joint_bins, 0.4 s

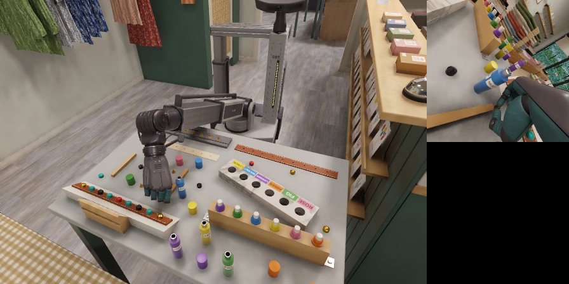R joints 6 115 290 19 -81 -47, 845 -18 7, 13 -15 -98, 77 64 0, 0, tips 17 36 105, 19 56 103, 7 33 77, -8 29 70, -17 31 62. Torso joints 240. Base. Camera 1221 309 581, -73 -29 -62, -34 94 -5

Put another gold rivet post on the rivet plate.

130 144 124 122 116 137 0 128 128 128 128 128 128 128 128 127 128 128 127 128 128 128 128 128 128 128
